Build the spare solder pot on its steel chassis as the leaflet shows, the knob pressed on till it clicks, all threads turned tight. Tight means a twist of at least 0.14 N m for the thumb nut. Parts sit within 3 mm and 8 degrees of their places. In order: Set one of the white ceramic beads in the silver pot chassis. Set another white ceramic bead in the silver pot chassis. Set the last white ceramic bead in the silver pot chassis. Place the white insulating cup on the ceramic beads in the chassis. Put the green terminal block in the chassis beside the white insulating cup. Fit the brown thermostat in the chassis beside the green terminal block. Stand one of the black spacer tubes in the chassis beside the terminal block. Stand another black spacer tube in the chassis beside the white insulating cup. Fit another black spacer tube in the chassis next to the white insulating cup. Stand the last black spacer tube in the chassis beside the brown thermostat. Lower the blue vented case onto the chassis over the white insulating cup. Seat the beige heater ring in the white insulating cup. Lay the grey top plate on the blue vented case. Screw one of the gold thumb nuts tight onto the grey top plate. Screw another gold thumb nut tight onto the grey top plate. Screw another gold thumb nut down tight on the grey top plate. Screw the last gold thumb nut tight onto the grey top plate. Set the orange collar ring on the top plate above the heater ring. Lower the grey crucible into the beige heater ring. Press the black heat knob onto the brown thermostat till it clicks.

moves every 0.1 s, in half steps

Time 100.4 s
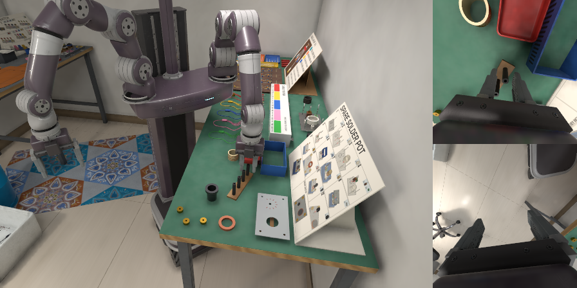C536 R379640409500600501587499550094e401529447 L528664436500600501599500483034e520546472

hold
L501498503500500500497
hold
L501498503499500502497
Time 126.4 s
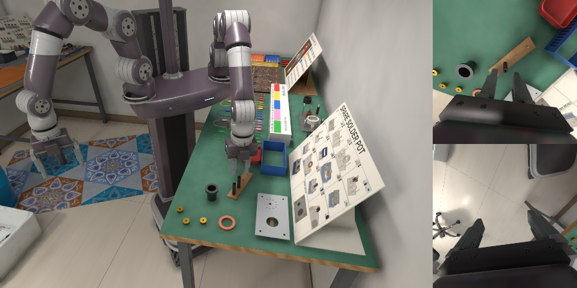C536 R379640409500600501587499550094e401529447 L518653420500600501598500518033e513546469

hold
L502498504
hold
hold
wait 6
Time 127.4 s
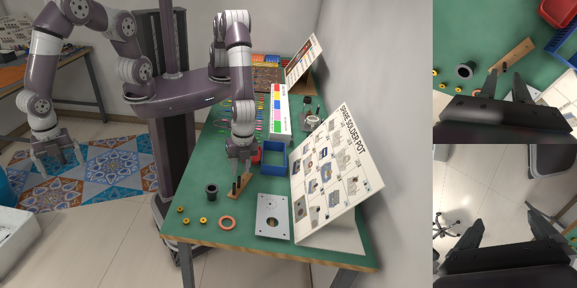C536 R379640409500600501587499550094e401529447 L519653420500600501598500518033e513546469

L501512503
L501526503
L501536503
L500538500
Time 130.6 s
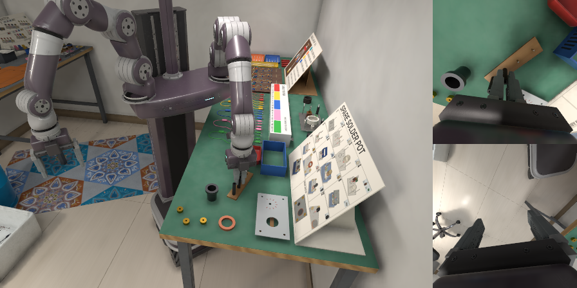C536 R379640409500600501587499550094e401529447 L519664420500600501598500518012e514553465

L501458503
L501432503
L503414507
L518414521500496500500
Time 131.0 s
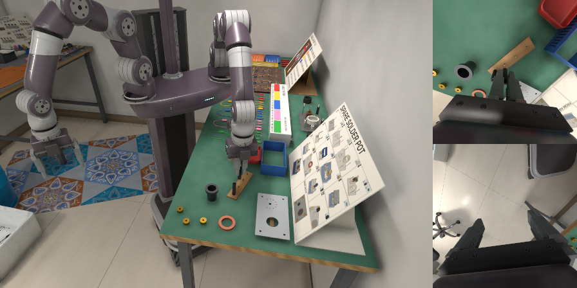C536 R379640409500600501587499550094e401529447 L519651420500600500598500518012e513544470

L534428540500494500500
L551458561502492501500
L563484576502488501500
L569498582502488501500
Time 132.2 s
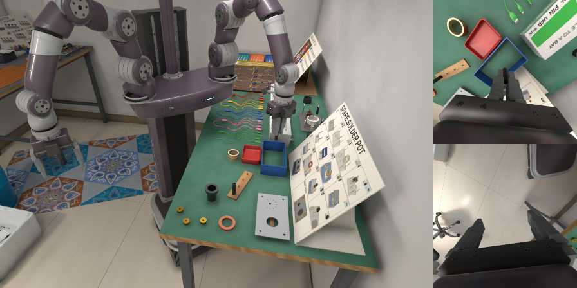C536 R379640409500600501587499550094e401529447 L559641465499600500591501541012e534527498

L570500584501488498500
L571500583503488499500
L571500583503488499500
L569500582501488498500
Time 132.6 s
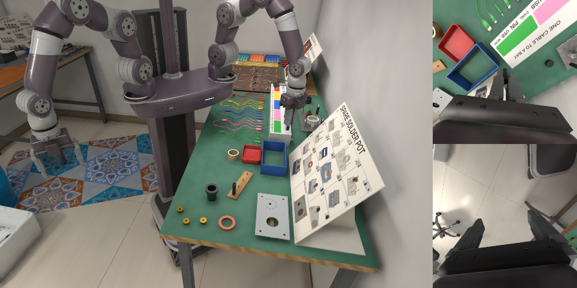C536 R379640409500600501587499550094e401529447 L573641482499600500587501549012e542527507

L568500583501488498500
L568500583503488499500
L571500583504488498500
L569498582502488497500
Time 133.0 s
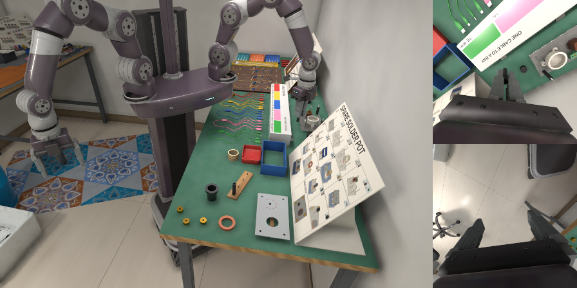C536 R379640409500600501587499550094e401529447 L588641499499600500583501556012e550528515

L569500582501488498500
L564504578501488498500
L556508569501488498500
L536518544
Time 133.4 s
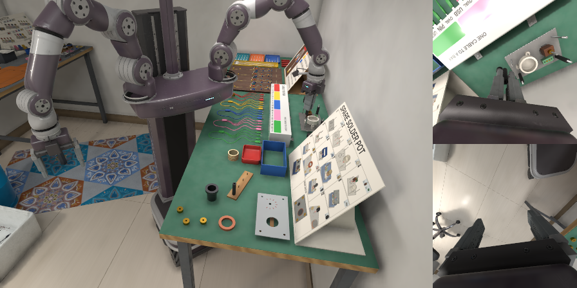C536 R379640409500600501587499550094e401529447 L602642515499600499577501563012e557532524

L518524521
L506516506
L499506502
L499500502
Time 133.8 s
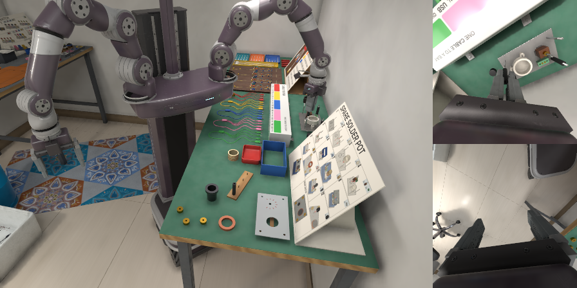C536 R379640409500600501587499550094e401529447 L604646517499600500577500564012e560535524

hold
hold
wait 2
L498498499
hold
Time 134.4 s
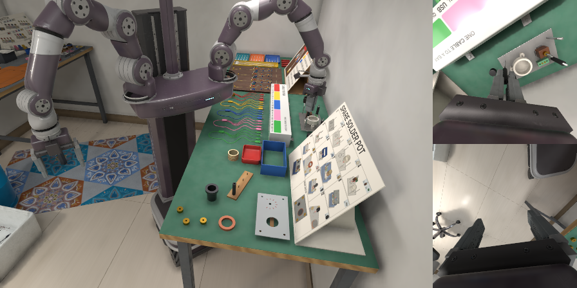C536 R379640409500600501587499550094e401529447 L604646517500600500577500564012e560535524

hold
L499500502
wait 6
L499502502
L499504502
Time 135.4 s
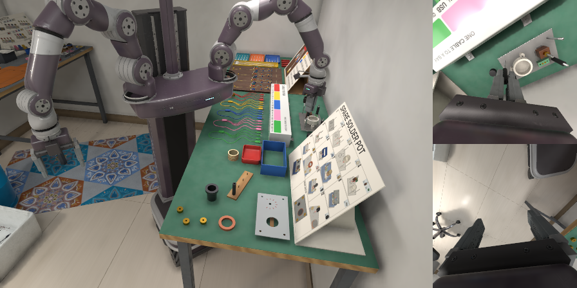C536 R379640409500600501587499550094e401529447 L604646517500600500577500564012e560535524

L499506502
L499508502
L499508502
L499508502
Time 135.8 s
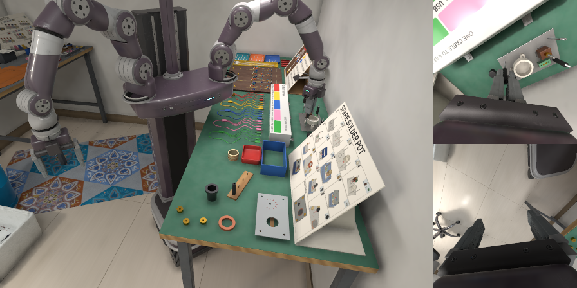C536 R379640409500600501587499550094e401529447 L604648517500600500577500564012e561536524

hold
hold
hold
L500512500
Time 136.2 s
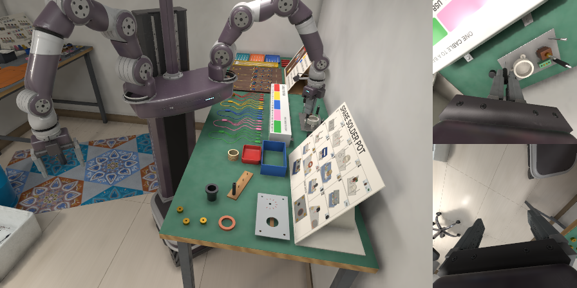C536 R379640409500600501587499550094e401529447 L604649517500600500577500564012e561536524

L500526500
L500534500
L499538502
L499538502
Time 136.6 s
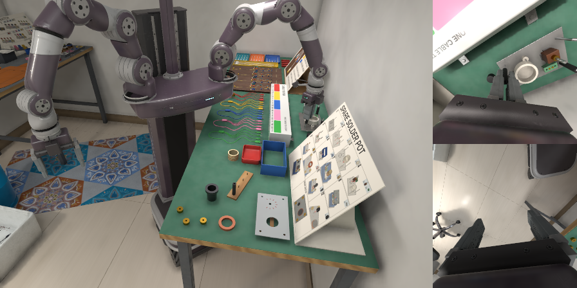C536 R379640409500600501587499550094e401529447 L604657517499600500577500564012e565541524

L497536501
L499532502
L499524502
L499512502
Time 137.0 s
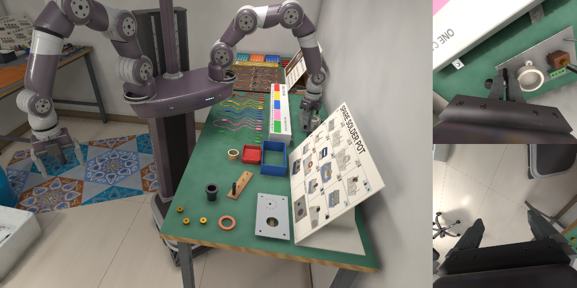C536 R379640409500600501587499550094e401529447 L604664517499600500577500564012e568546523

L499502502501500498508
hold
L500500500500500500500
hold
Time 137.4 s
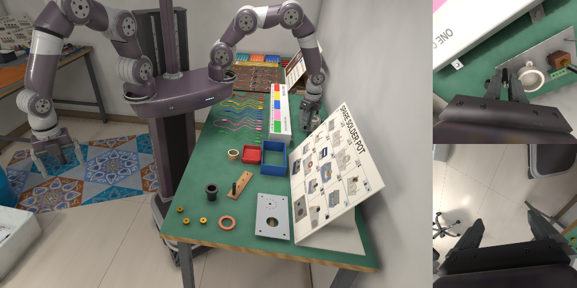C536 R379640409500600501587499550094e401529447 L604664517500600500577500564020e568547523

hold
hold
L497478501
L497456501
L493434493
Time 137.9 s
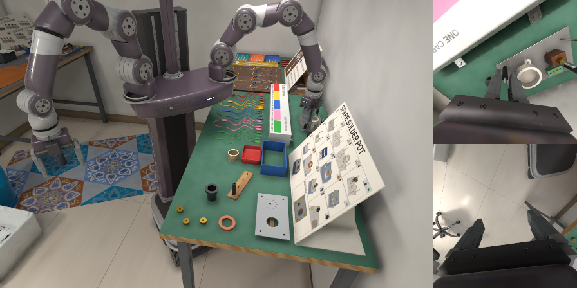C536 R379640409500600501587499550094e401529447 L604659517500600500577500564020e566543523

L481424481
L461444457
L443474433499500502503
L434494421
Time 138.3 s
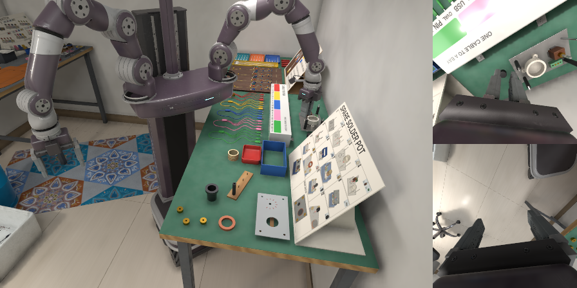C536 R379640409500600501587499550094e401529447 L596648508501600500577499564023e557534519

L433500419
L430502420
L430500420499498502500
L430500420
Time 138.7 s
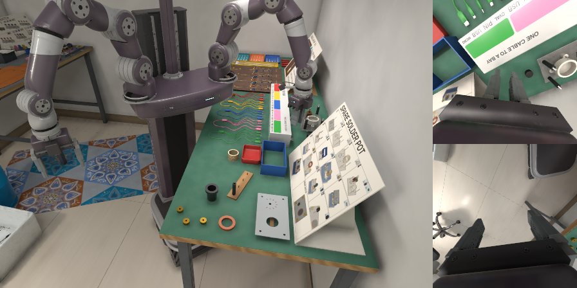C536 R379640409500600501587500550094e401529447 L582648491501600501576499564023e549531509

L430500420499500502503
L430502420
L432502421
L430502420
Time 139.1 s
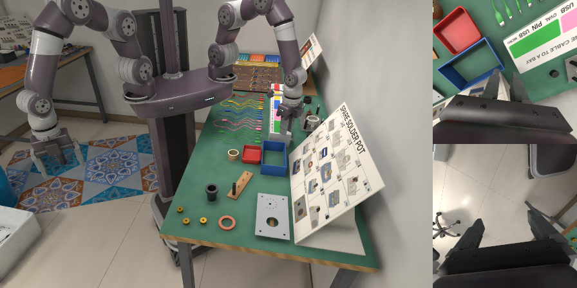C536 R379640409500600501587499550094e401529447 L567648474501600502576498564026e541531498

L432500421496500502500
L430500420
L430500420498500503504
L432500421
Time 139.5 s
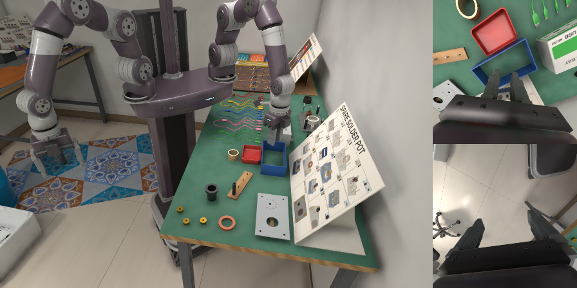C536 R379640409500600501587499550094e401529447 L552648456500600501577499564030e532533489

L432500421
L432502421497500501500
L430500420
L432500421
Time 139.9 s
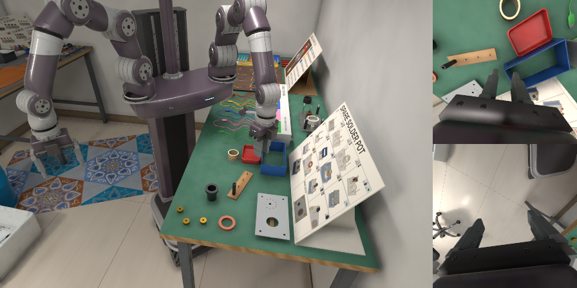C536 R379640409500600501587499550094e401529447 L537649439501600501576499564030e524536480

L432500421499500502503
L432500421
L432500421498500503504
L436502426
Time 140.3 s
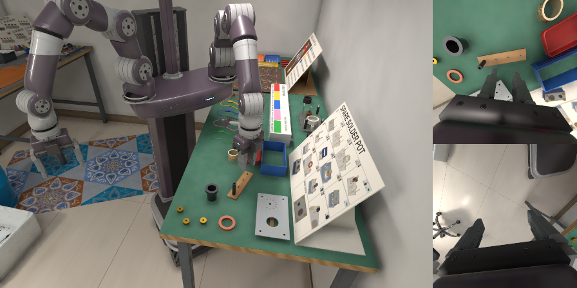C536 R379640409500600501587499550094e401529447 L523649422500600502576499564034e515543471

L442506435
L463516458
L481524481
L494516494
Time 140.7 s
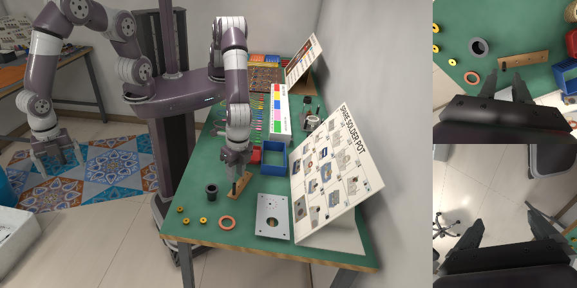C536 R379641409500600501587499550094e401529447 L514652412500600502576499564034e511550465

hold
hold
hold
hold
hold
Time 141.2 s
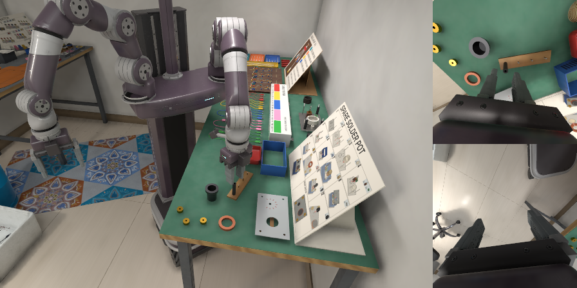C536 R379640409500600501587499550094e401529447 L514653412499600501576500564034e511551465

hold
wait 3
L501512503
L501526503
L501536503
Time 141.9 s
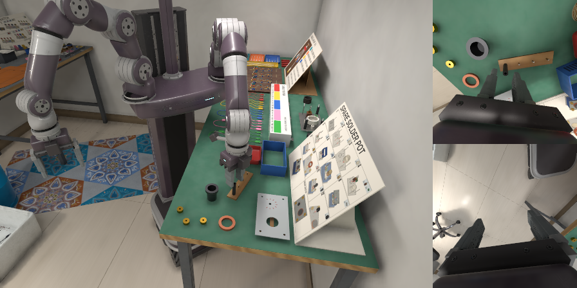C536 R379640409500600501587499550094e401529447 L514657412499600501576500564034e511553464

L501540503
L501534503
L501524503
hold
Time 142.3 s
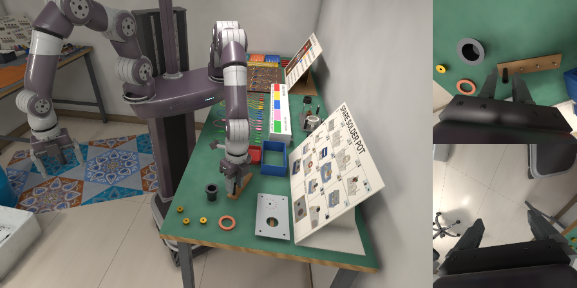C536 R379640409500600501587499550094e401529447 L514664412499600501576500564034e511558462

L501502503
hold
L501498503498498499497
hold
L501498503500500500497
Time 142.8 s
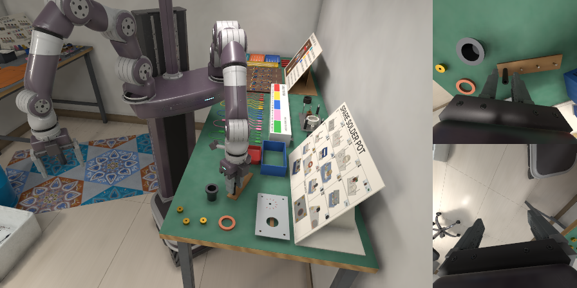C536 R379640409500600501587499550094e401529447 L514664412500600500576500565031e511558462

L501498503500502500497
L501498503500500500497
L501498503500500500497
L501498503500500500497
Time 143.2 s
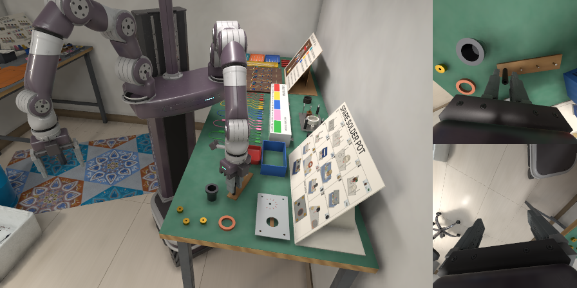C536 R379640409500600501587499550094e401529447 L514664412500600501576500565025e511558462

L502498501500500500497
L502498501500500500497
L501498503500500500497
L501498503500500500497
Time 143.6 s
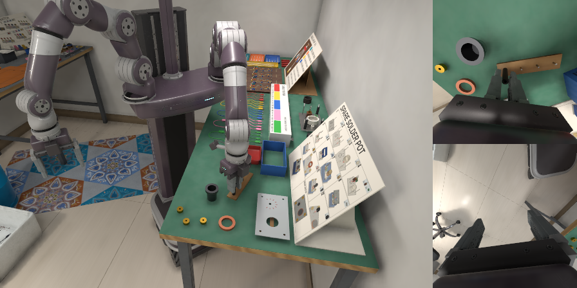C536 R379640409500600501587499550094e401529447 L514664412500600501576499565019e511558462

L499498502500500500497
L499498502500500500497
L501498503500500500497
L501498503500500500497
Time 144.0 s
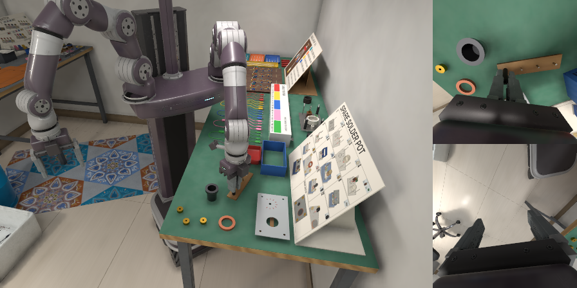C536 R379640409500600501587499550094e401529447 L514664412500600501576499565013e511558462

L501498503499500502497
L501498503499500502497
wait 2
L502500501
hold
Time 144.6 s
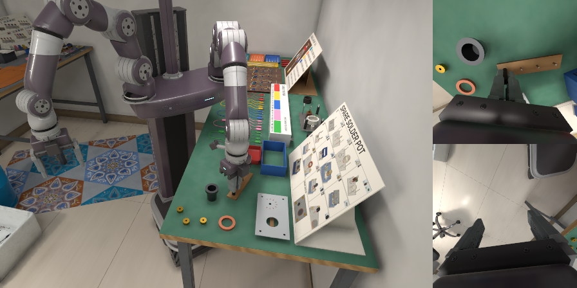C536 R379640409500600501587499550094e401529447 L514664412499600501576500565011e511558462

L501500503
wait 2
L501480503
L501456503
L501428503
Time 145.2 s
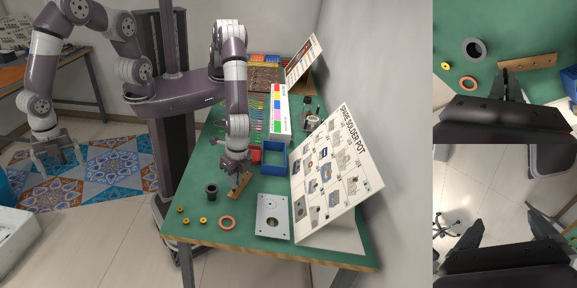C536 R379640409500600501587499550094e401529447 L514658412499600501576500565011e511555463

L503410507
L516414527
L534432550
L549462572
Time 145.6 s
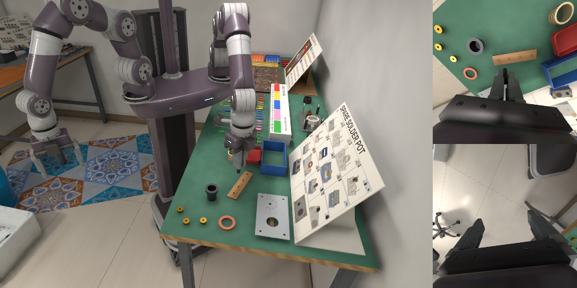C536 R379640409500600501587499550094e401529447 L519642419499600500576501565011e513541471

L559486587
L561498591
L561500591501500498500
L562500593
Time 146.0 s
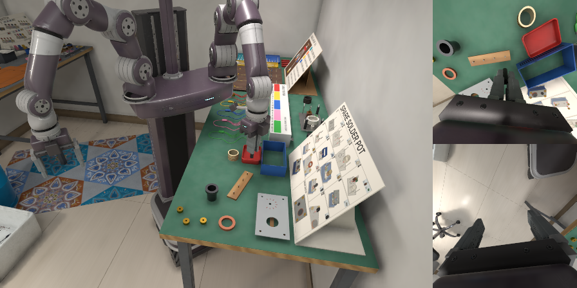C536 R379640409500600501587499550094e401529447 L532641437499600500576501565011e519533482

L562500593
L562498593
L563500592
L563500592
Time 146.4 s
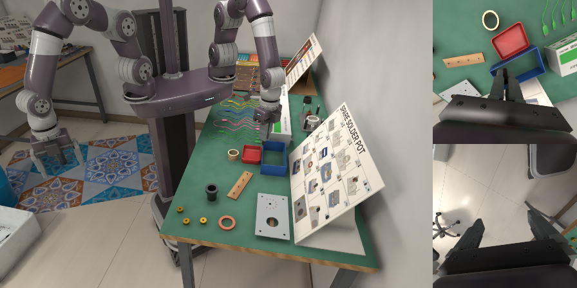C536 R379640409500600501587499550094e401529447 L545641457499600499576501565011e526527492

L562500593
L562500593
L562500593
L562500593
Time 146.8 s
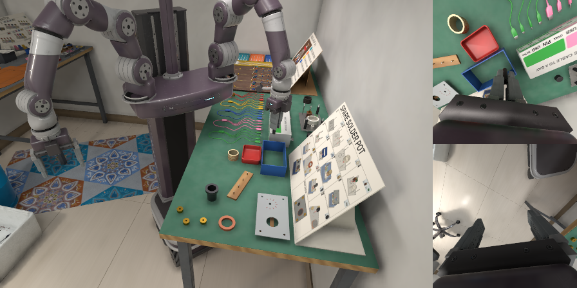C536 R379640409500600501587499550094e401529447 L558641476499600499576501565011e533525502

L563500592
L562500593
L562498593503502499500
L562500593
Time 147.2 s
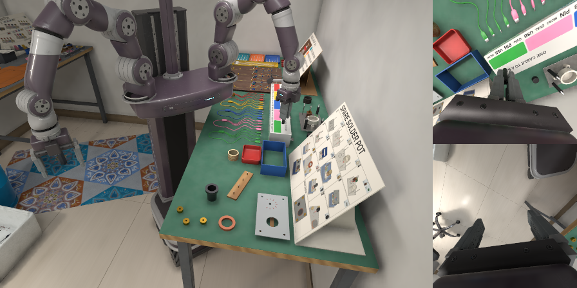C536 R379640409500600501587499550094e401529447 L571641495498600499577502564011e539524512

L562500593
L563500592
L563500592
L562500593
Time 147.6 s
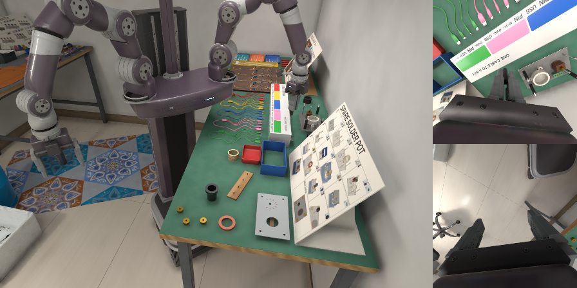C536 R379640409500600501587499550094e401529447 L584641514498600499577502564011e547525522

L561500595
L560498592
L561498591
L560500592
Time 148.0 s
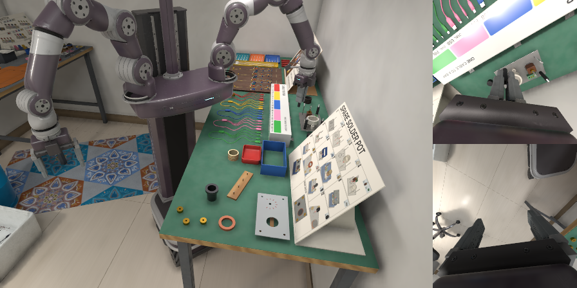C536 R379640409500600501587499550094e401529447 L598641533498600499577502564011e554529532

L560500592
L559502587
L551508577
L533518552
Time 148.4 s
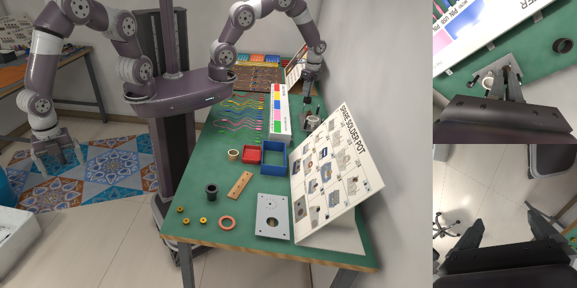C536 R379640409500600501587499550094e401529447 L609643550498600499577502564011e561535542

L516526524
L505518508
hold
hold
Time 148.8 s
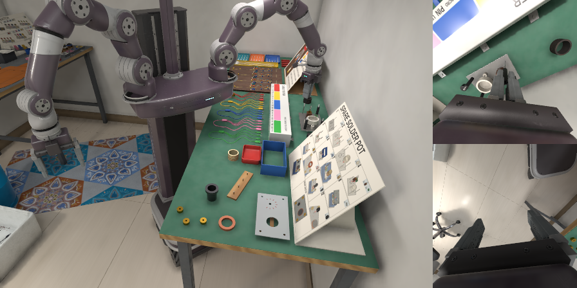C536 R379640409500600501587499550094e401529447 L610646552499600499577501564011e564538543

hold
hold
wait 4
L499502502
L499506502
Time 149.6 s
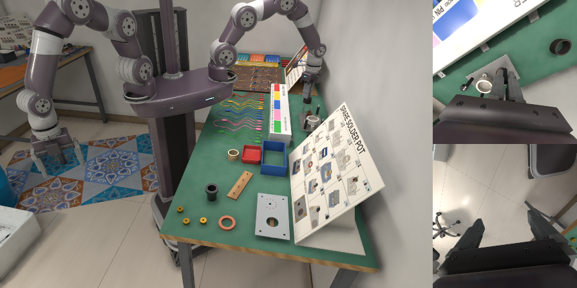C536 R379640409500600501587499550094e401529447 L610646552499600500577501564011e564538543

L497508501
L498508499
L500508500
L500506500
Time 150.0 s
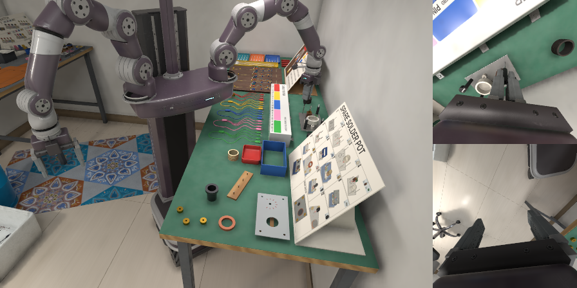C536 R379640409500600501587499550094e401529447 L610648552499600500577501564011e564539544

L499504502
hold
hold
L500512500
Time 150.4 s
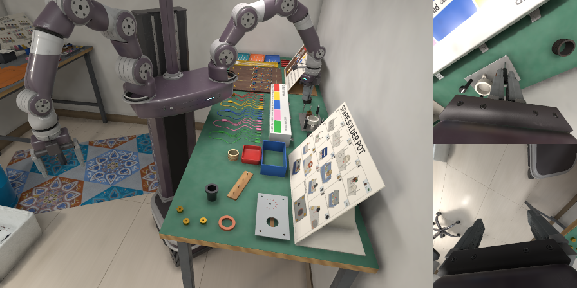C536 R379640409500600501587499550094e401529447 L610649552499600499577501564011e565540544

L500526500
L499536502
L500536500
L500538500
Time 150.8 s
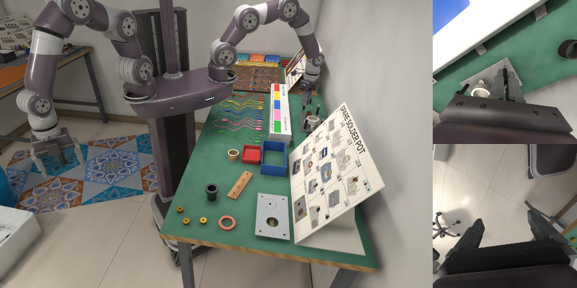C536 R379640409500600501587499550094e401529447 L610657552499600500577501564011e568544544

L499536502
L499532502
L500524500
L500514500
